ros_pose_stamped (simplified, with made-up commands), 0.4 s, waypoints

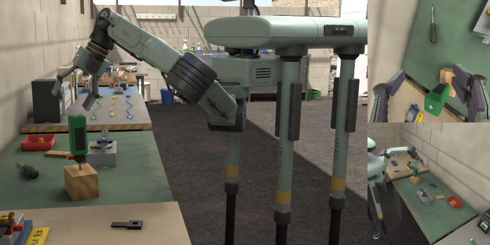R 673 -143 261, 47 -15 -87, -88 -5 -47, 90. Base. Camera 940 1078 444, -45 -87 -21, -89 46 0
pose: {position: {x: 0.6728, y: -0.1433, z: 0.2610}, orientation: {x: -0.687, y: 0.680, z: -0.227, w: 0.117}}
gripper: {position: 0.0896}
base: {forward: 0.0000, left: 0.0000, turn_left: 0.000}

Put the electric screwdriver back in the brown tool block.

finished: true
